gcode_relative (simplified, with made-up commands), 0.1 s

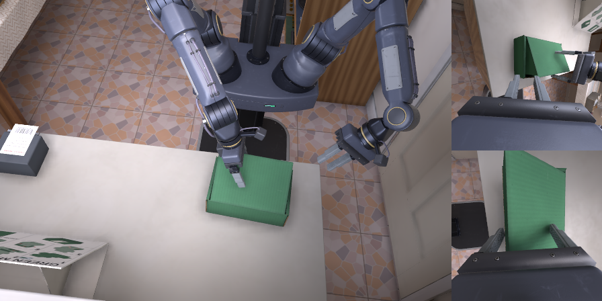R 511 -18 877, 10 35 -93, 99 -1 11, 98. L 510 205 959, 15 -59 -80, -12 -81 57, 30. Base. Camera 1084 -56 1790, -57 -2 -82, -11 99 5

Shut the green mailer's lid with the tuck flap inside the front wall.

T1 G91 G1 X-0.9 Y-0.2 Z-2.4 A-0.2 B-0.5 C-0.2 S95.9
T2 G91 G1 X0.3 Y0.5 Z0.0
